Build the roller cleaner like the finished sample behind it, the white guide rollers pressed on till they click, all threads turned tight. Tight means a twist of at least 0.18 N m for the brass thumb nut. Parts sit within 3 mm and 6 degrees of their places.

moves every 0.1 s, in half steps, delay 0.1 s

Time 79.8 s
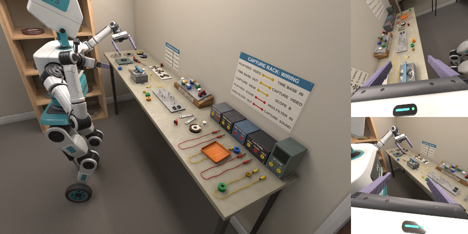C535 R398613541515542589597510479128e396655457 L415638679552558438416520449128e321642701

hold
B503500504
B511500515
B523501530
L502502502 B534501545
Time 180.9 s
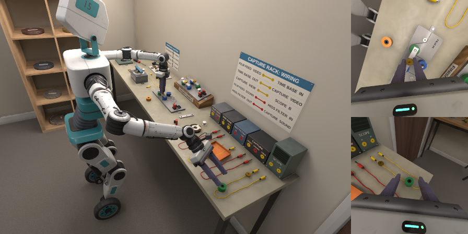C535 R570686403566563459448500415064e455622415 L491687604500600500562500579025e422627632

L500500500500534500500
L500500500500522500500
L500500500500512500500
L500500500500506500500
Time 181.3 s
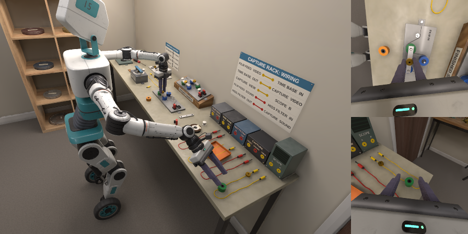C535 R570686403566563459448500415064e455622415 L491687604499600500574500567025e422627632

hold
hold
L500500500500502500510
hold
hold
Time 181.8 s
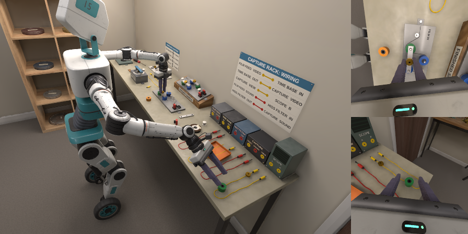C535 R570686403566563459448500415064e455622415 L491687604499600500574500567033e422627632

hold
hold
hold
L500500500500460500500
L500500500500418500500
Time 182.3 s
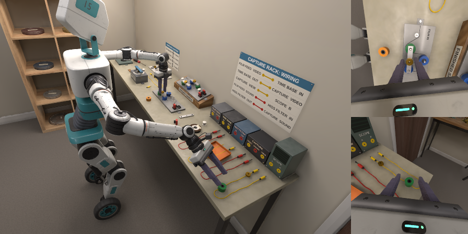C535 R570686403566563459448500415064e455622415 L491687604499600500560500580034e422627632

L500500500500402500500e500500500
L500500500500400500500
L500500500500400500500
L500500500500402500500
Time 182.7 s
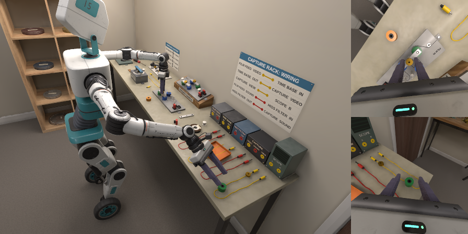C535 R570686403566563459448500415064e455622415 L491687604499600500499500600034e422628632

L502500500502402500500e502498498
L500500498500400500500
L500500500500400500500
L500500502500400500500
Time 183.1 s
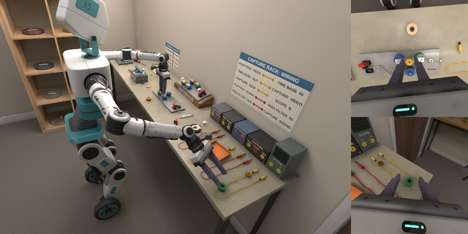C535 R570686403566563459448500415064e455622415 L491687604499600500425499566034e422629632

L500500500500400500500
L500500500500402500500e500502500
L500500500500402500500
L500500500502400500500
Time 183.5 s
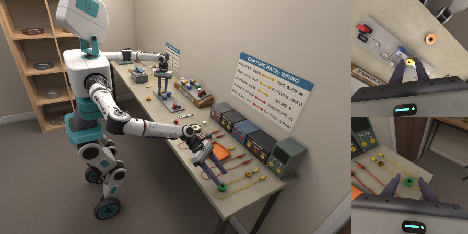C535 R570686403566563459448500415064e455622415 L491687604499600500400499507034e422630631

L500500500502400500500e502502498
L500500500500408498500
L500500500500442498500
L500500500500478500500
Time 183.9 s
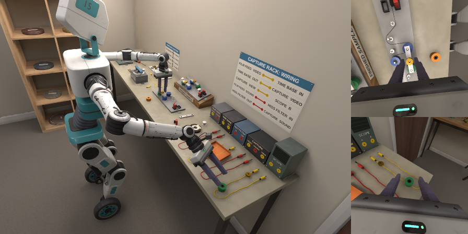C535 R570686403566563459448500415064e455622415 L491687604500600500415500447034e422631631

hold
hold
R511514492
R520528485
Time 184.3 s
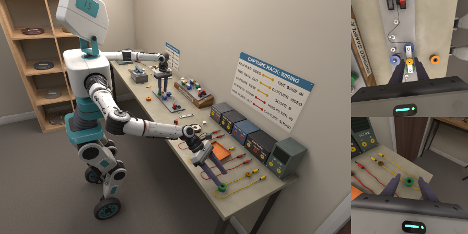C535 R571687403566563459448500415064e456623415 L491687604500600500416500446034e422631631

R518540485
R511542490
R503536495
R500528498
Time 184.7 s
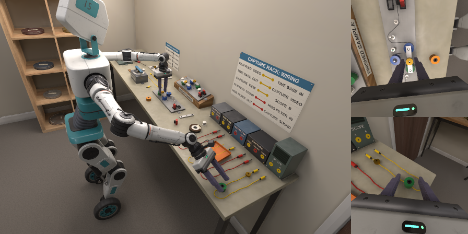C535 R573696400566563459448500415064e459626418 L491687604500600500416500446034e422631631

R500516500
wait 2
R500500500500500500460
R500500500500500500460
R500500500500500500460
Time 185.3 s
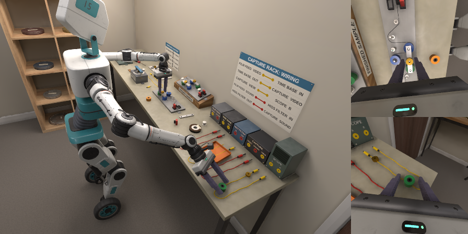C535 R573697400566563459448500415064e460627418 L491687604499600500416500446034e422631631

hold
R500498500500500500460
R500498500500500500490
R500500500500500500490
R500500500500500500490
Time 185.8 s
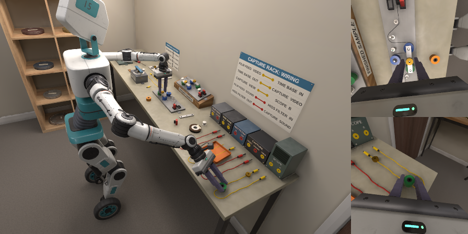C535 R573697400566563459448500415036e459627418 L491687604499600500416500446034e422631631

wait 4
R500472502 L498474512498498498517
R502444512500496500500 L496450529495494497500
R503436544500488500500 L491450560491486491500
R506446576500478500500 L488468587486480486500
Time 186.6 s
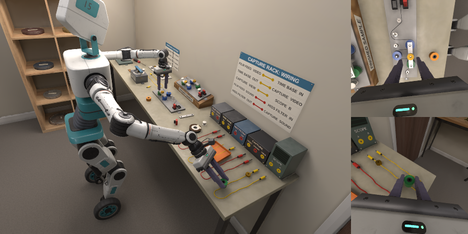C535 R574687407569563464453500412036e457624416 L490679613505600495420501440051e418628636

R510468600500470500500 L486482603481476485500e429504574
R511486610500468500500 L484486606481476485500
R512498614500466500500 L484486604483476484500
R510500616500466500500 L482488604485476482500
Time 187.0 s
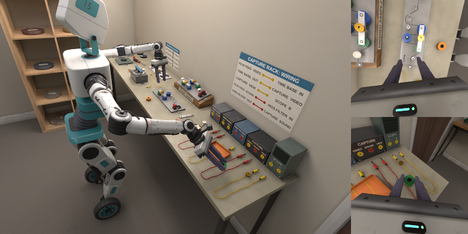C535 R576684427575563478473500404036e457623416 L487676633517598485430501428051e403630651

R508498614502466500500 L478488605485476482500
R506498614502466500500 L474488605487476482500
R504498615500466500500 L472488604487476482500
R500498615500466500500 L468488602487476482500
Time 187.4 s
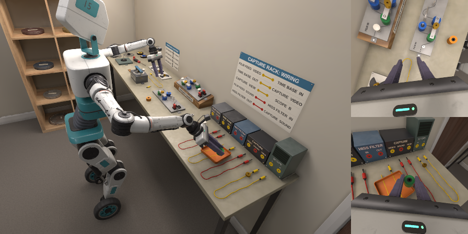C535 R577683452578563498498500400036e460626418 L481673656533592480445501417051e388633659

R496496616502466500500 L463486601489478482500e429500525
R494496614500464500500 L461488601491478481500
R488498613500464500500 L457490600491476479500
R484498614500466500500 L453496599491476479500
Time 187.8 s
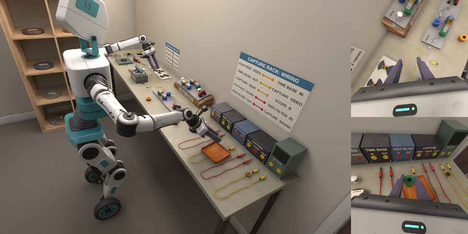C535 R575683480575563521527500404036e464629422 L471670681552583480462501407051e372634663

R479496613500466500500 L449498597493478479500
R475496611502464500500e524508521 L446502596495478479500
R471498612502464500500 L442506594495478481500
R467496611500466500500 L440508593495476481500
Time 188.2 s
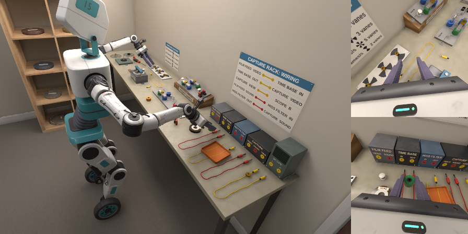C535 R570682502568563538548500413036e469632426 L461671699565574485476501403051e358636664

R463498609500466502500 L439512591497476478500
R462498607500464502500 L435514589497478478500e444500495
R460498606500464500500 L433516588497478480500
R456498604500464500500 L435520585499478480500
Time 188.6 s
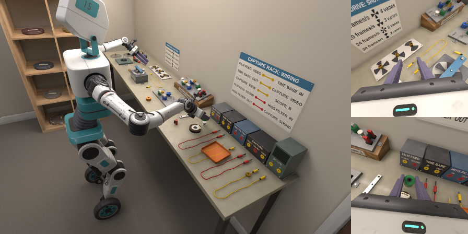C535 R562682525556563554570500428036e475635433 L446673718578562496494501400051e346637663

R450498603500464500500 L443534574499482482500
R447496602502464500500 L453546562500484486500
R445496600502464500500 L472550539498490490500
R440496597500464500500e528508546 L488544516499496496500
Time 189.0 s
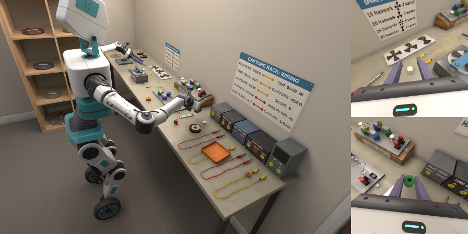C535 R550681548539563567586500450036e480639441 L436682732585553504505500400051e344641662

R436498593500464500500 L498526502
R434498592500464500500
R429498588500464500500 L500500500
R429496586500464500500
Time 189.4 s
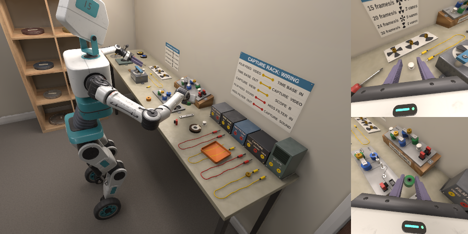C535 R534680570517563576598500478036e485641452 L436686732585553505506500400051e345643662

R429496586500462502500
R429498586500462502500
R430500582500466500500
R435502573500470500500
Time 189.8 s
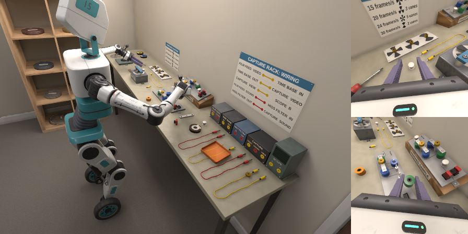C535 R520680586498563577600501502036e489644467 L436686732585553505505500400051e345643662

R454512552500476500500
R472520531500486500500
R488514514
hold
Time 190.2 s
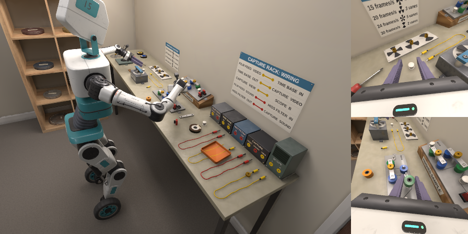C535 R513683594489564576599500514036e490647474 L436686732585553505505500400051e345643662

hold
hold
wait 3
R500502500500498500500
hold
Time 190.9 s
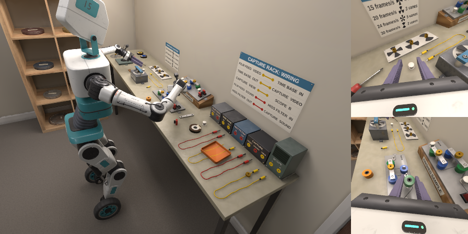C535 R513683594488564576599500515036e490647475 L436686732585553505505500400051e345643662

R500500500
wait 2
R500502500
R500506500502500500500
R500510500
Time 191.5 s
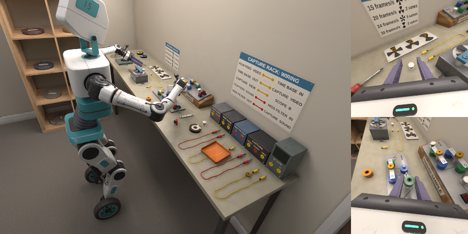C535 R513683594488563576599500515036e489647475 L436686732585553505505500400051e345643662

R500510500
R500510502
R500510502
R500510500
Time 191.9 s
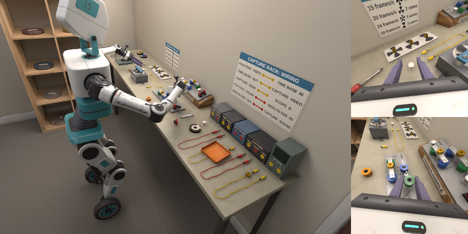C535 R513686594488563577599500515036e489648475 L436686732585553505505500400051e345643662

R500510500
R500512500
R500512500
R500512500
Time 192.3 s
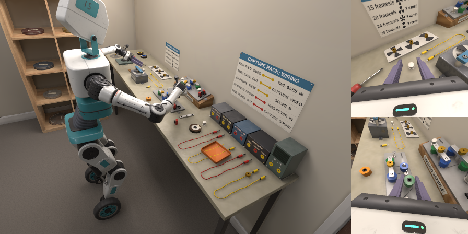C535 R513688594488563577599500515036e489649475 L436686732585553505505500400051e345643662

R500510500
R500510500
R500510500
R500510500
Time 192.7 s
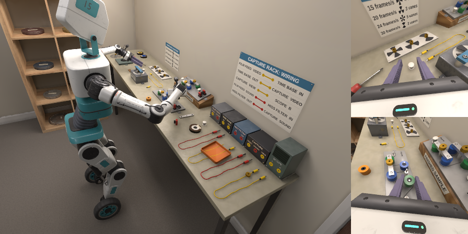C535 R513690594488563577599500515036e488650475 L436686732585553505505500400051e345643662

R500510500
R500510500
R500510500
R500508500
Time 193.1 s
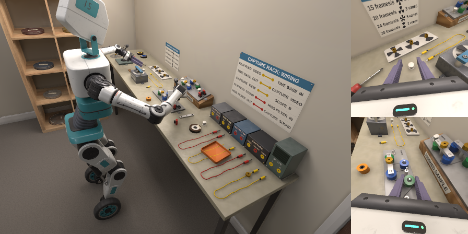C535 R513692594488563577599500515036e488651475 L436686732585553505505500400051e345643662

hold
hold
L516514499
L532528497
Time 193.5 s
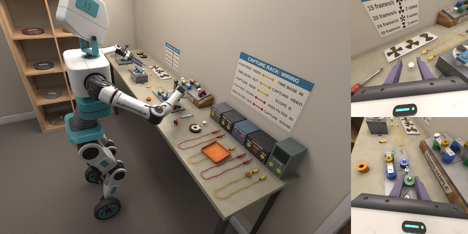C535 R513693594488563577599500515036e488651475 L436686732585553505506500400051e346643662

L530540497
L516544499
L506540501
L500532500
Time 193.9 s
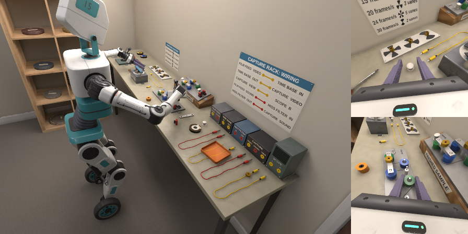C535 R513693594488563577599500515036e488651475 L441694732585553505505500400051e352648661

L500516500
L500506500
hold
L500500500500500500460
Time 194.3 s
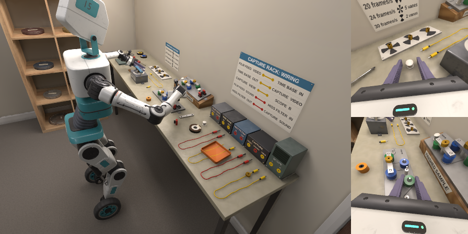C535 R513693594488563577599500515036e488651475 L441698732585553505505500400051e353649661

L500500500500500500460
L500500500500500500460
hold
L500500500500500500468
hold
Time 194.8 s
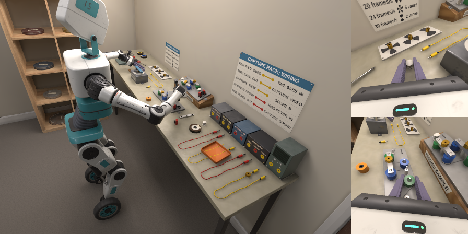C535 R513693594488563577599500515036e488651475 L441698732585553505505500400025e353649661

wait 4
R500502500500500500510
R500502500500500500509
hold
hold
R500484500 L500484500
R502456498502502500500 L500456500
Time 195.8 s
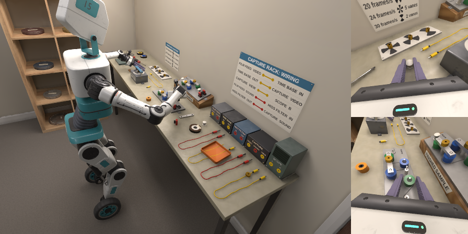C535 R513693594488563577599500515045e488651475 L441697732585553505505500400025e353648661

R515440479502506500507 L503428491
R533446452502514500500 L508410474500504500500
R552464431502520500500 L518412450500508498500e457460507
R560490418502524500500 L529428427500512498500
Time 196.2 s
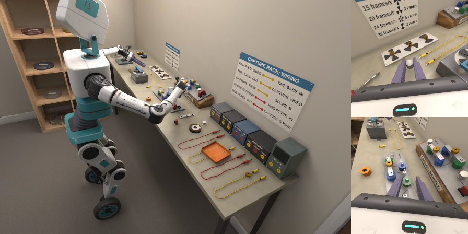C535 R518682587494562578600500507052e488646466 L443681728585553503504500400025e344641662

R565504411504524499500e482486426 L535446411498514500500
R565508411504524499500e479488430 L536454405498516500500
R567508410504526501500 L537458403500518498500
R565508411502526502500 L539464401500518498500
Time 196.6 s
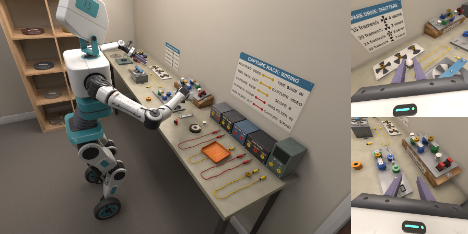C535 R532683568509560579599500489052e484644450 L450669709584553495494500400025e337636662

R564506409502526500500 L539468399500518500500
R564508409504526497500 L539472399500518500500
R566508408504526497500 L538480397500518500500
R566508408502526500500 L540490394498518498500
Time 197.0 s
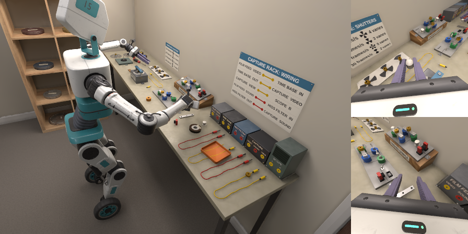C535 R548684546527558577594500467052e478642440 L460662684583553483479500402025e337635662

R563506411502524500500 L540496394498516498500
R561508413502524498500 L540498396500516500500
R551506427502520498500 L540498396500518500500e531510505
R538506447502516500500 L538500395500518500500e535512505
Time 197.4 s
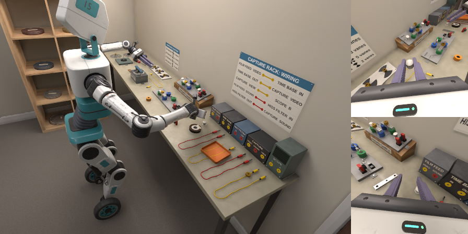C535 R560685529539556573588500453052e474641434 L468662664581553474469500405025e342637663

R523504468500510500500 L538500397500518500500
R510502488500504500500 L538500397500518500500
L539500399498516500500
L537500403498516500500
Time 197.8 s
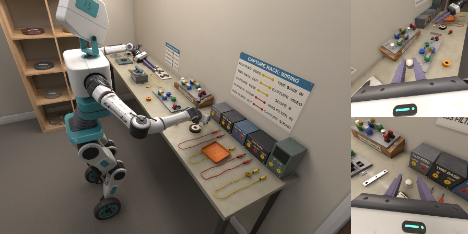C535 R564686524543556571585500448052e474641433 L477662639576553462455500411025e353642663

R498500500 L529498416500514498500
L521500440500510498500
L512500464500506500500
hold
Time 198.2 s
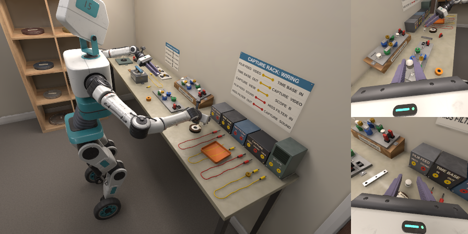C535 R564686524543556571585500448052e473641433 L482662625573553456448500414025e361645662

hold
L500500500
L500500500
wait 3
R508514513
